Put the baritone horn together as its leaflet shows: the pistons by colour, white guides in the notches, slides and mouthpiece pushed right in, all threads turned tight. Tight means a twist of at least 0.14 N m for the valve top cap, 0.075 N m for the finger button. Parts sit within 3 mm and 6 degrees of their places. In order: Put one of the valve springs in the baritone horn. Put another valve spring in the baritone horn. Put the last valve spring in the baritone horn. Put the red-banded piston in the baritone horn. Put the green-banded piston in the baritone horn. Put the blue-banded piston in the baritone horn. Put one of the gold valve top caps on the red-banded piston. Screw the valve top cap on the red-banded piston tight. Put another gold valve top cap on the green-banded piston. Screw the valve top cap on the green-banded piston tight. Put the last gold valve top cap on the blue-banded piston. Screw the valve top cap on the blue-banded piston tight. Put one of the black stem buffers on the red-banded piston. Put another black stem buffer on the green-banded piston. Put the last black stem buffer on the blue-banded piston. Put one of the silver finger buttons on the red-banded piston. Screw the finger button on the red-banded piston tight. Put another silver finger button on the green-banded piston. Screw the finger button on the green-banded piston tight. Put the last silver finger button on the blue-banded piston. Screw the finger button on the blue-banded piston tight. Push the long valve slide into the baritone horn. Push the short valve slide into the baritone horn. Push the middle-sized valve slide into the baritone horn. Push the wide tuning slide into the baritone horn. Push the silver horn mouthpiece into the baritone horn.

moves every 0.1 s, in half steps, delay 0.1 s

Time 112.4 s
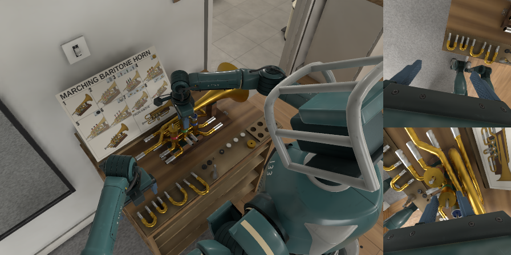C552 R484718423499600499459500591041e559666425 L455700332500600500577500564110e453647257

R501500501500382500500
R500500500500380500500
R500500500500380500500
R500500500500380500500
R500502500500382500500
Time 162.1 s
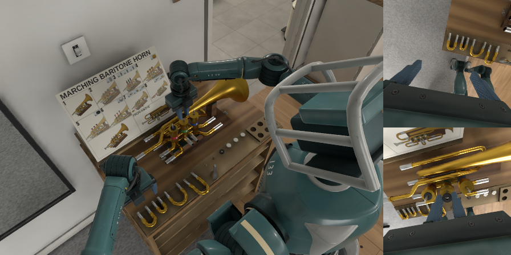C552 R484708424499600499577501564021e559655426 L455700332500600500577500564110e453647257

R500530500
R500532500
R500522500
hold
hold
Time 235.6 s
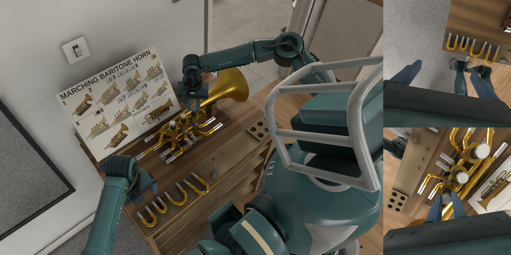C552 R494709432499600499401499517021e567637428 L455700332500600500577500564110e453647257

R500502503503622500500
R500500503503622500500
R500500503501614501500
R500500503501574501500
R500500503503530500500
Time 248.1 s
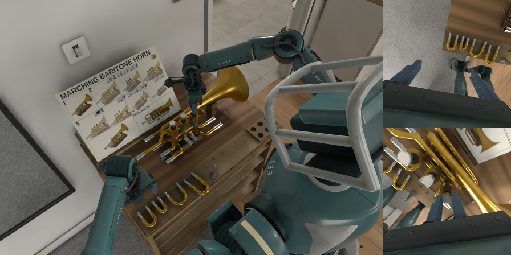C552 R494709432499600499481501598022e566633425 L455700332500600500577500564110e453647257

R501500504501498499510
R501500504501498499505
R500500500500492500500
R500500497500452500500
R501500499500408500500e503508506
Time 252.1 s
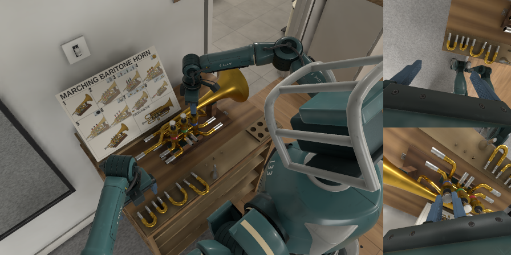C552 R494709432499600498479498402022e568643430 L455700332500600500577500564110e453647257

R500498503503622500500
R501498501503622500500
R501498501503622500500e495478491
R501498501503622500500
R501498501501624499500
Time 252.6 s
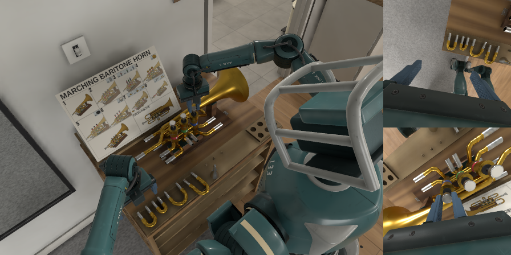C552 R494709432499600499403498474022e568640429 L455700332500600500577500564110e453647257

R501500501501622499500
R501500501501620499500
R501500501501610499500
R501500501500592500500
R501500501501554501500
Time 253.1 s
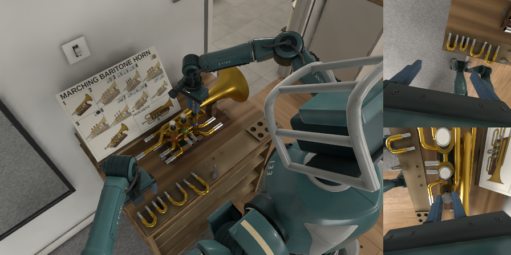C552 R494709432500600500428500570022e567636427 L455700332500600500577500564110e453647257

R500500500500522500500
hold
hold
R500500500500482500500
R500500500500466500500
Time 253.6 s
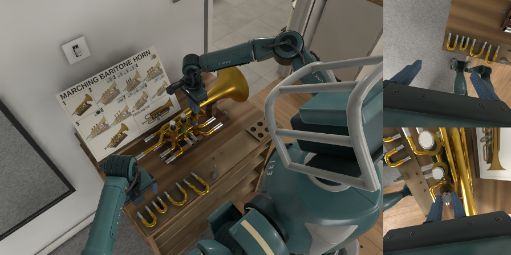C552 R494709432500600500440500580022e567635426 L455700332500600500577500564110e453647257

R500500500500472500500
R500498500500490500510
R500498500500498500508
hold
hold
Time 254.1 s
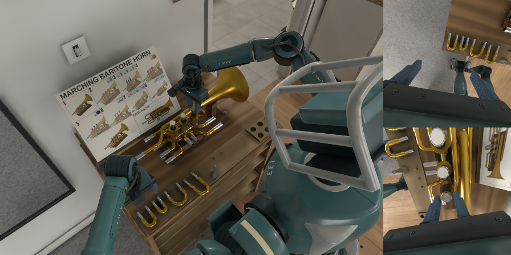C552 R494709432500600500428500569030e567636427 L455700332500600500577500564110e453647257

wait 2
R500474494500496500500
R501454486500488500540
R500462462500470500540
R504490439500452500540e502480493
R504512428500442500532
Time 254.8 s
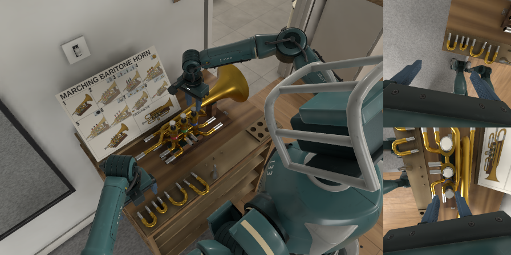C552 R494702428499600500421500562039e568632426 L455700332500600500577500564110e453647257

R505522427500440500500
R504530425497440500500
R504532425497438500500
R504534425499438501500
R504534425500440500500
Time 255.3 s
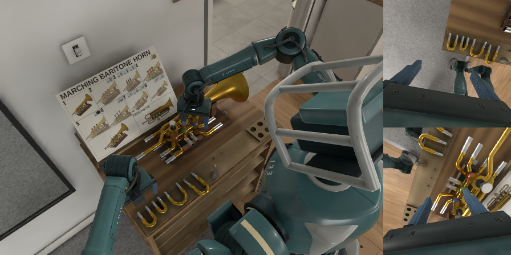C552 R495707411499600499402499518071e566632425 L455700332500600500577500564110e453647257

R505534427500440500500
R504534425499440499500
R504540425499440499500
R504548428499442501500
R504566434499446501500
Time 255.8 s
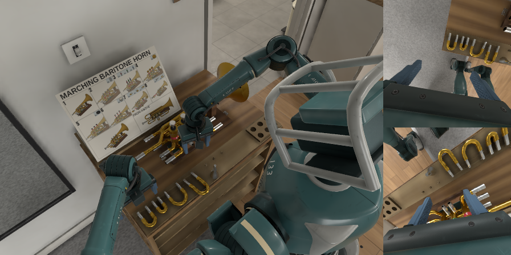C552 R496716392499600499407499464071e560637422 L455700332500600500577500564110e453647257

R503582442500452500500
R504594458500466500500
R504596472499478501500e471552481
R501586486499488501500
R499568493500494500500
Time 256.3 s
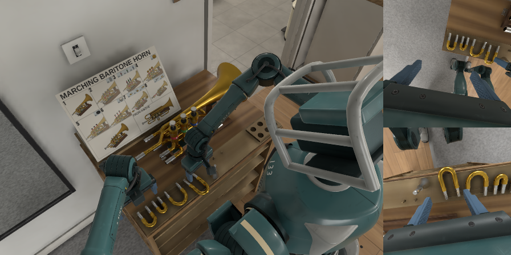C552 R497738376499600499430499428071e551649417 L455700332500600500577500564110e453647257

R500540497
hold
hold
hold
R499520499
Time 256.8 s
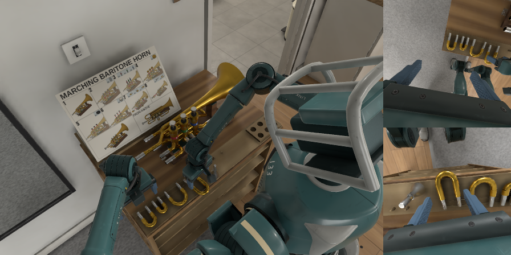C552 R497748376500600499432499426071e549654415 L455700332500600500577500564110e453647257

R497540497500500503500
R497550497
R497544500
R500526500
hold
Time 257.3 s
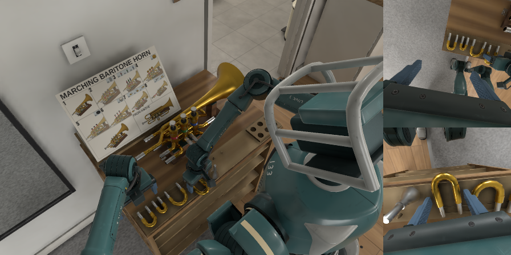C552 R497757375498600499432498427071e547660413 L455700332500600500577500564110e453647257

R500500500
R500500500500500500481
hold
hold
hold
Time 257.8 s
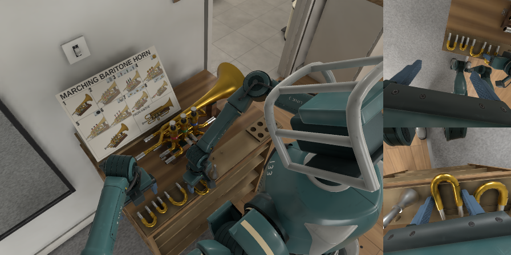C552 R497758375498600499432498427060e547661413 L455700332500600500577500564110e453647257

hold
hold
R499470501500498500490
R500438503
R505414514500494500500
R512408524501486499500
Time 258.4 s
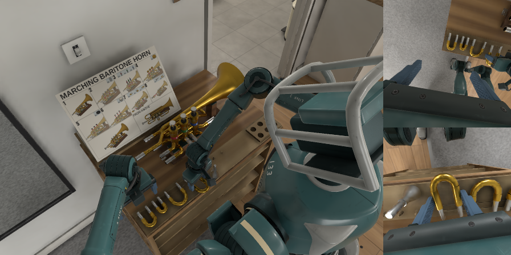C552 R497752375498600499433498426059e548657414 L455700332500600500577500564110e453647257

R521414546501474499500
R530428562499466499500
R537454575499458499500
R539470583499454499500
R541482588500452497500
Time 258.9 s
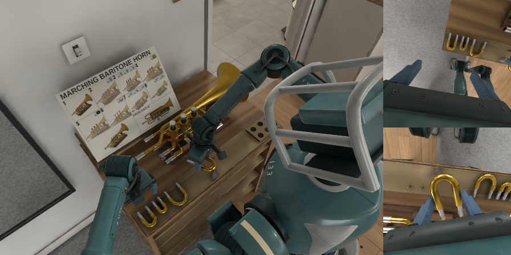C552 R502733386498600499449498414059e561644425 L455700332500600500577500564110e453647257

R542486589501450499500
R541488588500450500500e565492535
R542486586500452500500
R541486588501452499500
R541486588501450499500
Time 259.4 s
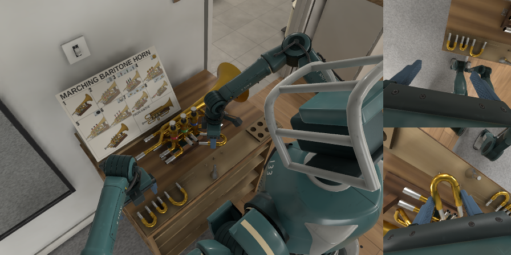C552 R514728411499600499495499400059e579643435 L455700332500600500577500564110e453647257

R539486586500450500500
R539486586500452500500
R539490586500452500500
R539498586500450497500
R537520581501452499500
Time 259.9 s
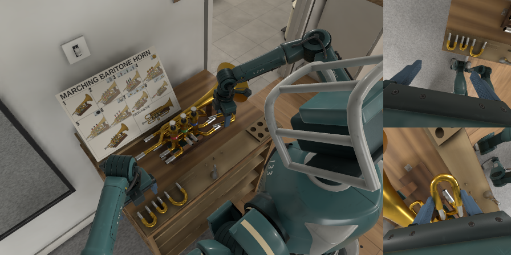C552 R524724434499600499538500408059e595644441 L455700332500600500577500564110e453647257

R534544572500458500500
R524560549500472500500
R512558524500486500500
R503536506e492510500
hold
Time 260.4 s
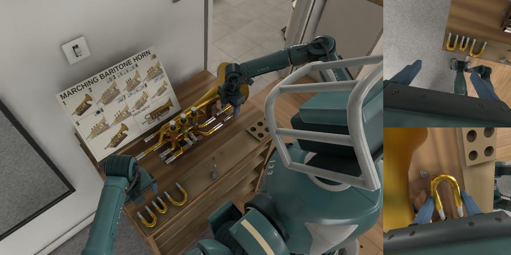C552 R531734449500600499564500423059e601652442 L455700332500600500577500564110e453647257

R500500500
R500500500
hold
R496500496
R492498494
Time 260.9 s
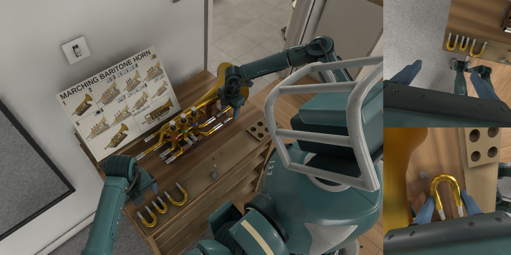C552 R532737450500600499565500424059e600652442 L455700332500600500577500564110e453647257

R490498493
R490498493
R490500493
R490500493
R490500493
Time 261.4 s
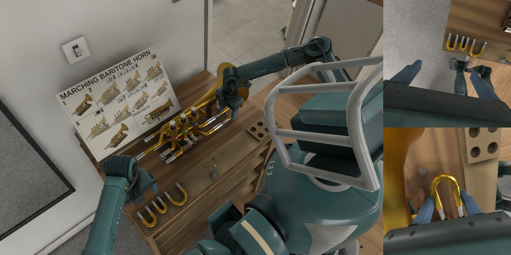C552 R530737448500600499565500424059e598652442 L455700332500600500577500564110e453647257

R490498493
R489500491
R489500491
R490500493
R490500493
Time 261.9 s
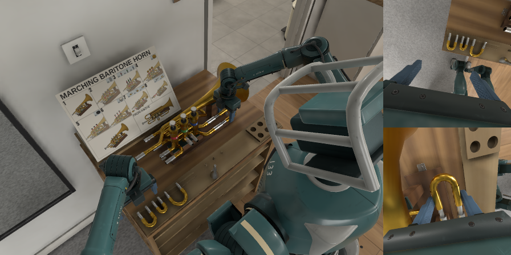C552 R527737446500600499565500424059e596652442 L455700332500600500577500564110e453647257

R490500493
R490500493
R492500494
R490500493
R490500493
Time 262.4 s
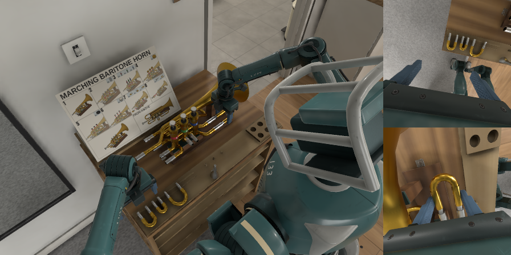C552 R525737444500600499565500424059e593652441 L455700332500600500577500564110e453647257

R490500493
R492500494
R492500494
R493500496
hold
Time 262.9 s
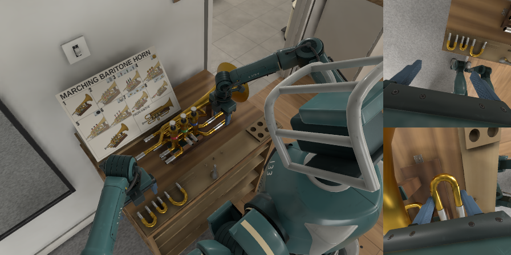C552 R523737442500600499565500424059e591652441 L455700332500600500577500564110e453647257

hold
R500500500500500500500
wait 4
R499500499500500500510 L504508507503464497500
R499496499500500500507 L509520513507430493460
R501474499 L512534519507410490460
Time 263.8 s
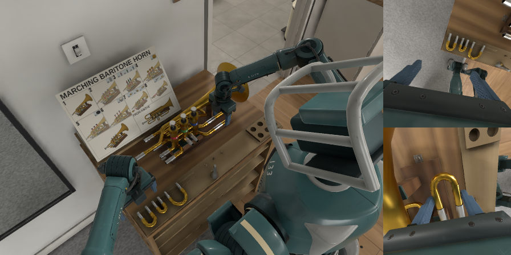C552 R522737442500600499564500424066e591652441 L455702333501600501565498576109e453647257

R509452497 L513544520509402489460
R534446493 L515548522509398489460
R564454487 L513550523510398490460
R586458483 L513552523510396490500
R593462479 L512552522512398489500
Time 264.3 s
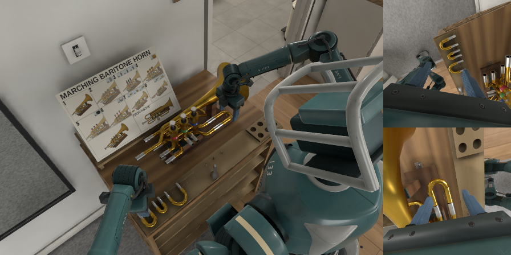C552 R531726440499600500565500424066e600646442 L459714339504599512482489598064e452651257

R597464478 L511552520510396488500
R598466479e602486487 L511552520510398488500
R601464480 L510552523510398490500
R603464478 L509554522510396490500
R600464478 L511554520512396489500
